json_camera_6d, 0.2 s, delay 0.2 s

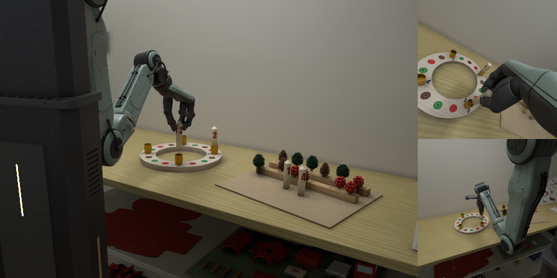R -107 -47 1454, 2 96 28, 76 -20 62, 11, tips 20 40 148, 30 68 149, 8 72 150, -13 52 67. Base. Camera 506, 1 -96 -26
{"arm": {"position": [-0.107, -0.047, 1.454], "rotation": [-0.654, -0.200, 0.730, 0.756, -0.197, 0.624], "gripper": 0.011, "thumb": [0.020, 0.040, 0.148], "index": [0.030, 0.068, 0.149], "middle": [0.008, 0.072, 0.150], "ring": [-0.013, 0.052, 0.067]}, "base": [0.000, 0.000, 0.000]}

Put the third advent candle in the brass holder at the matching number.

{"arm": {"position": [-0.109, -0.041, 1.457], "rotation": [-0.655, -0.207, 0.727, 0.756, -0.195, 0.625], "gripper": 0.000, "thumb": [0.021, 0.058, 0.142], "index": [0.029, 0.061, 0.147], "middle": [0.008, 0.062, 0.145], "ring": [-0.013, 0.052, 0.067]}, "base": [0.000, 0.000, 0.000]}
